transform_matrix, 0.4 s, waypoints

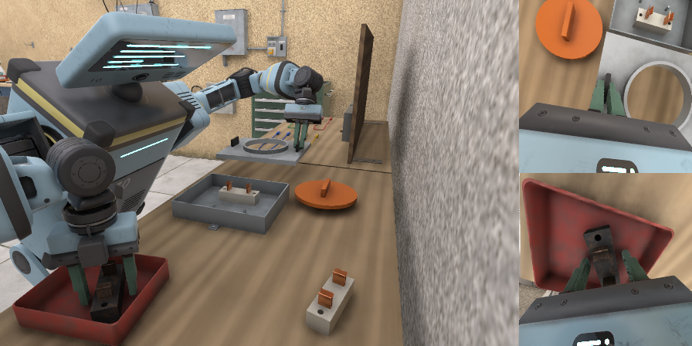R 340 -309 24, 1 0 -100, 78 62 0, 58. L 493 309 114, 1 -50 -87, -100 0 -1, 7. Base. Camera 702 -595 371, -33 88 -36, 94 35 0
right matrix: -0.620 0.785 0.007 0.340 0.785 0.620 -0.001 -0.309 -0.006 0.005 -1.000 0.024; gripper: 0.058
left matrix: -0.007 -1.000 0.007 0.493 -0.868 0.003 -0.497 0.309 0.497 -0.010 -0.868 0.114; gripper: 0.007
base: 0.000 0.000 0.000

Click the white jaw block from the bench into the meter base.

right matrix: -0.580 0.815 0.009 0.360 0.815 0.580 -0.001 -0.303 -0.006 0.007 -1.000 0.086
left matrix: -0.002 -1.000 -0.002 0.493 -0.867 0.003 -0.498 0.309 0.498 0.000 -0.867 0.115; gripper: 0.000
